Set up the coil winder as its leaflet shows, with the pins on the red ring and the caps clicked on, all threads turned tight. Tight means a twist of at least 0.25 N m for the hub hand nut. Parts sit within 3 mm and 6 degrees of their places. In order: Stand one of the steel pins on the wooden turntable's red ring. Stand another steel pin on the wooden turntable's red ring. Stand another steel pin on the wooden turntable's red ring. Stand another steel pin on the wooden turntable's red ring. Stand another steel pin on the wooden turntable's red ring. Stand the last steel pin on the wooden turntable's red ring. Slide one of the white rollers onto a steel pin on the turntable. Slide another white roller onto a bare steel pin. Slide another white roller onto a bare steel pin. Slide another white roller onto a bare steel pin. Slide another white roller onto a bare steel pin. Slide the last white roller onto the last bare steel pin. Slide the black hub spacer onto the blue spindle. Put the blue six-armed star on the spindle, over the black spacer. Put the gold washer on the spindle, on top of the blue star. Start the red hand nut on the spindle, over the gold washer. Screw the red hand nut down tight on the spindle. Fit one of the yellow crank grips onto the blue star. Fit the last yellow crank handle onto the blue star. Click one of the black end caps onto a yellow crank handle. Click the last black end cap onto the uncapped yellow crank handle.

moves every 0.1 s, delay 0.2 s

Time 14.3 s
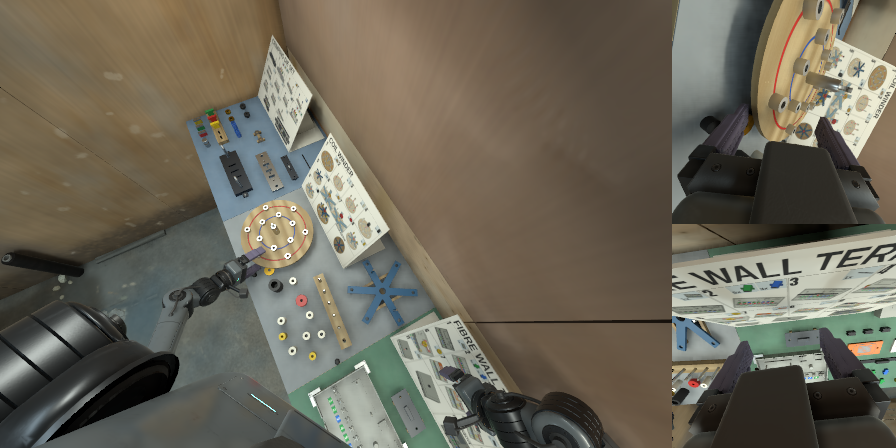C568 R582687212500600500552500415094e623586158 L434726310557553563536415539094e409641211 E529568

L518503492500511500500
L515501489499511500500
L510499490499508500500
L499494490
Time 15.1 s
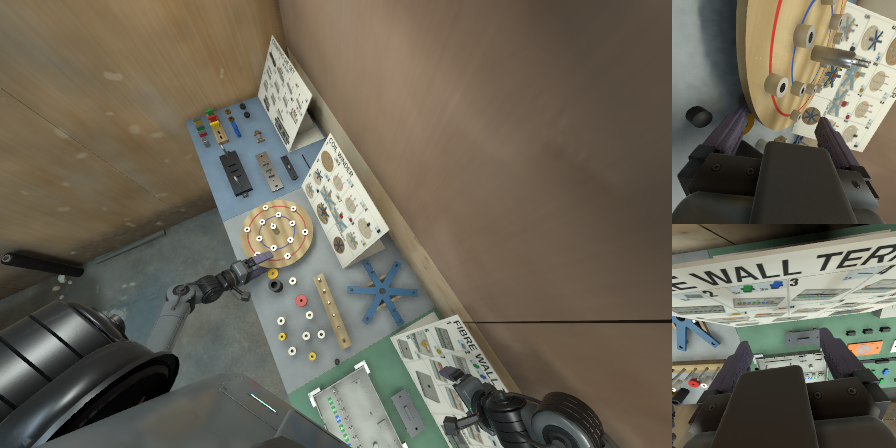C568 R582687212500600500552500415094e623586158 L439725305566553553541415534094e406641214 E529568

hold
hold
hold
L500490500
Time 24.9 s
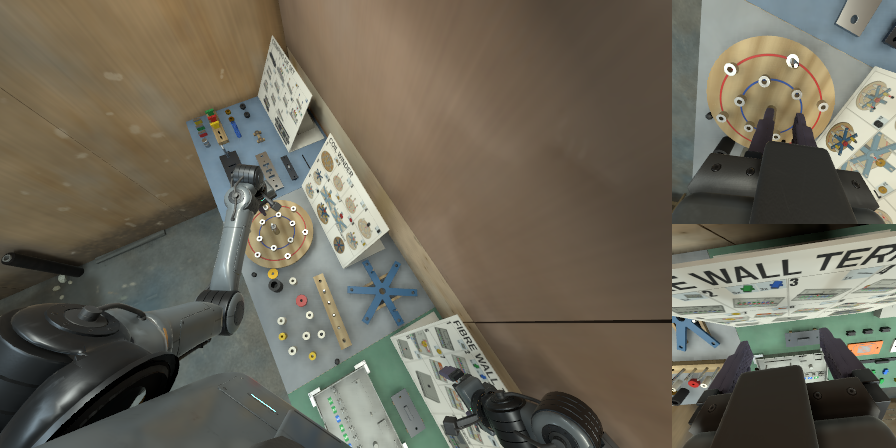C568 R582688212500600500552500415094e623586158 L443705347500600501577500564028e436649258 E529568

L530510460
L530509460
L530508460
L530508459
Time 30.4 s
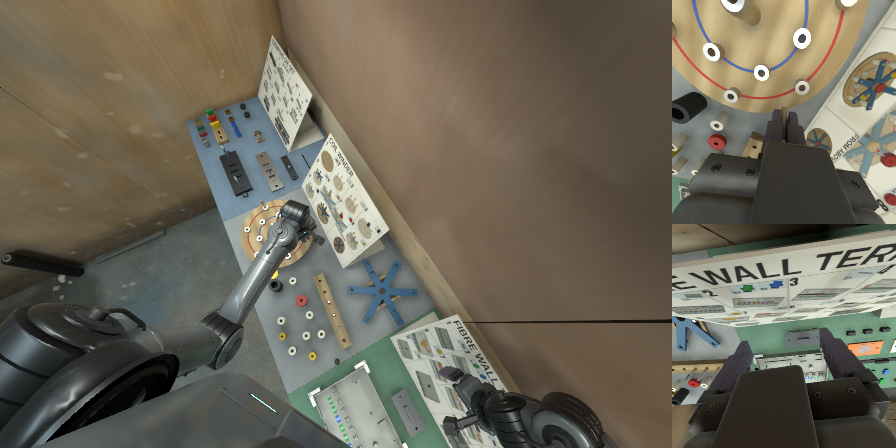C568 R582688212500600500552500415094e623586158 L473716328500600500577500564009e438650246 E529568

L481500548
L481499546
L485499536
L490499524
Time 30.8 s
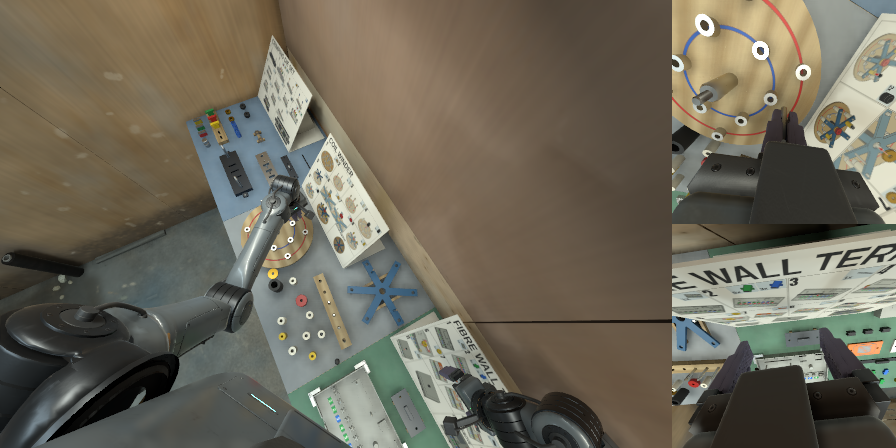C568 R582688212500600500552500415094e623586158 L465716350500600500577500564009e441647264 E529568

L496500511
L499500503
hold
hold
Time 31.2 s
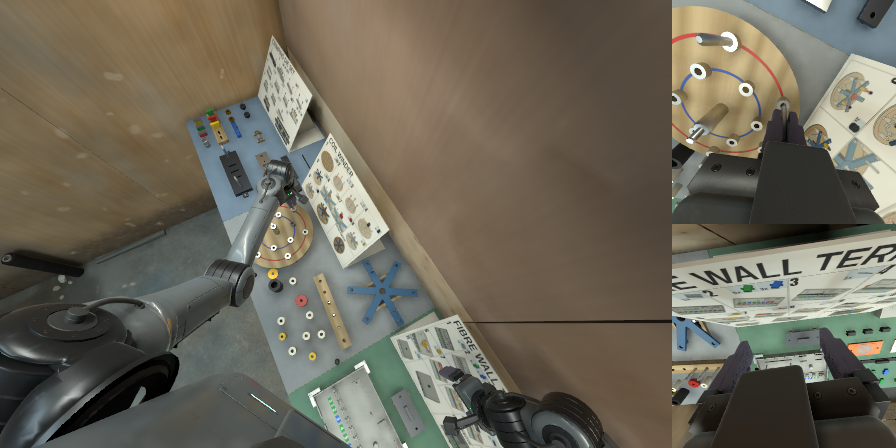C568 R582688212500600500552500415094e623586158 L460716362500600500577500564009e442644274 E529568

hold
L500501499
L500506498
L500511499
L500512500
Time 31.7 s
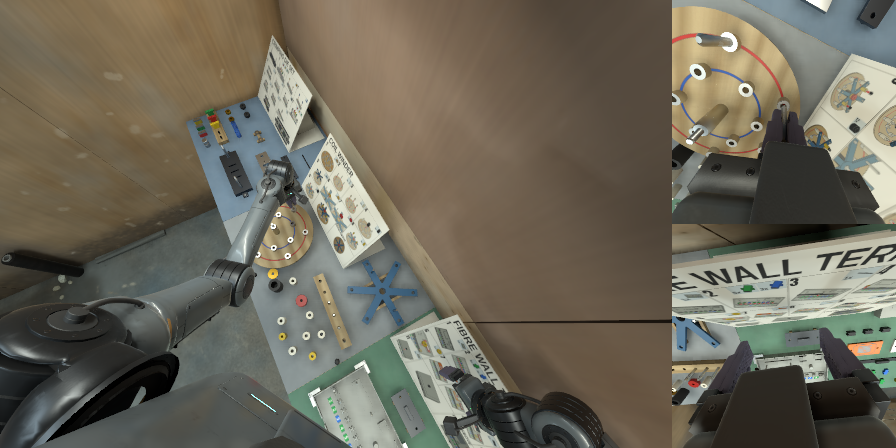C568 R582688212500600500552500415094e623586158 L460717361500600500577500564009e442644274 E529568

L500511500
L500507500
hold
hold
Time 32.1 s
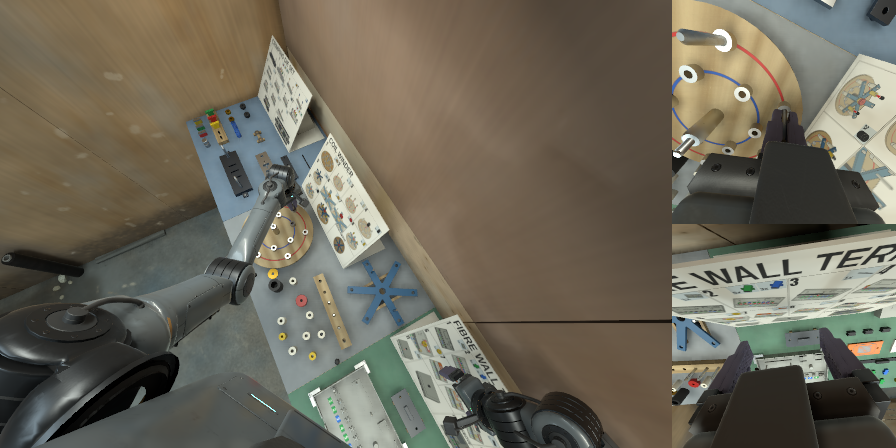C568 R582688212500600500552500415094e623586158 L460722361500600500577500564009e442643275 E529568

L500500500500500500519
hold
hold
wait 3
L500499500
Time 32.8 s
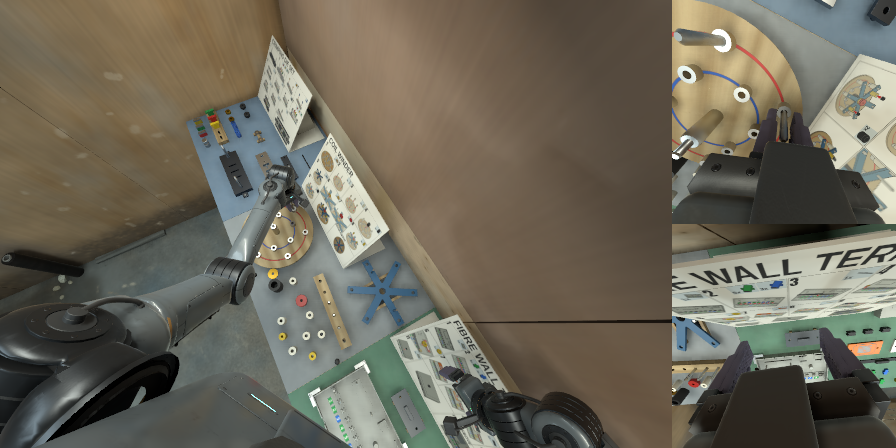C568 R582688212500600500552500415094e623586158 L460722361500600500577500564028e442643275 E529568

L500490500
L500478500
L501464498
L503457493
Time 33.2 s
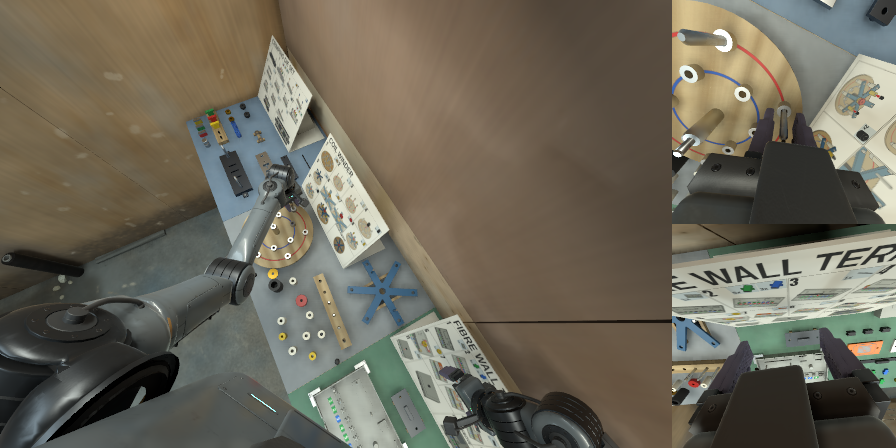C568 R582688212500600500552500415094e623586158 L460720361500600500577500564028e442644275 E529568

L509469477
L516487461
L520501451
L520507450
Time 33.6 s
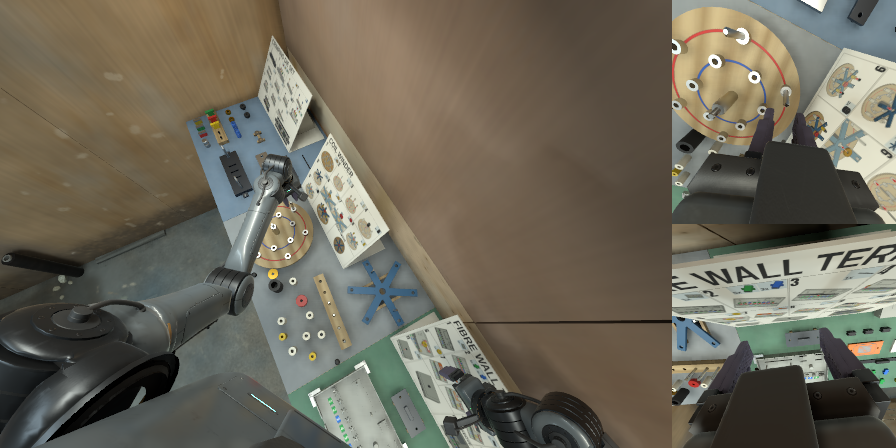C568 R582688213500600500552500415094e623586158 L462704357500600501577499564028e442646268 E529568

L520510450
L520510451
L520510451
L520510451
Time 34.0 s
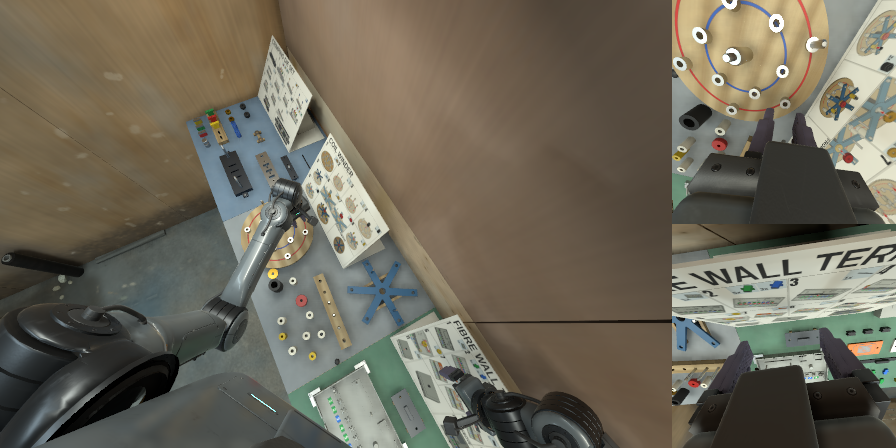C568 R582688212500600500552500415094e623586158 L471706335500600501577500564028e438650250 E529568

L520510451
L520509451
L519509451
L519509451
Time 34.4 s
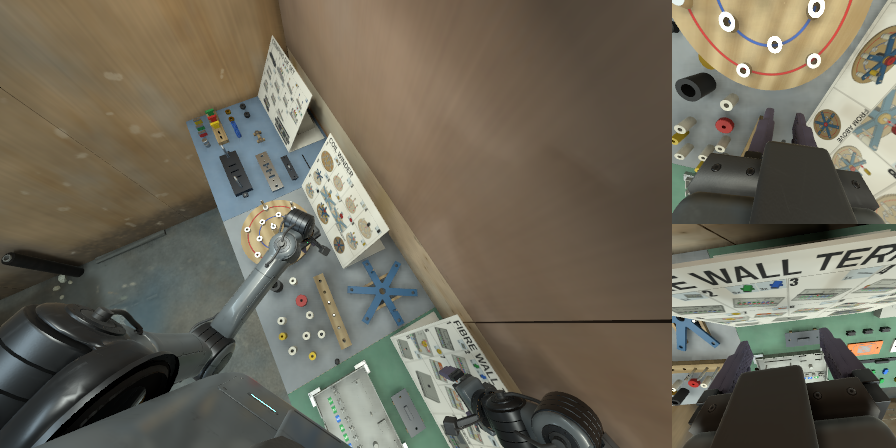C568 R582688212500600500552500415094e623586158 L480710313500600501577500564028e432650237 E529568

L520509452
L520509452
L520509452
L518509454
